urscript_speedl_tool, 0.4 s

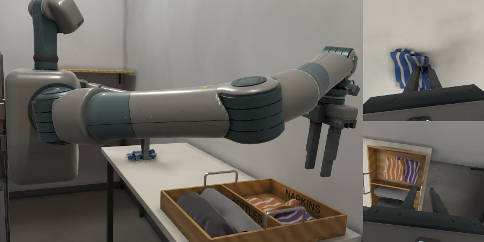R 347 236 832, -4 100 8, 40 9 -91, 42. L -157 430 1599, -1 100 3, 37 3 -93, 26. Base. Camera 445, 1 16 99, 100 -4 0

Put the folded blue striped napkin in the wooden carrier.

speedl(in_tool([0.000, 0.000, 0.000, 0.00, 0.00, 0.00]), a=5) # right
rq_move(172) # right
speedl(in_tool([0.000, -0.010, 0.001, -0.01, 0.00, 0.00]), a=5) # left
rq_move(220) # left
set_base([0.000, 0.000, 0.000])
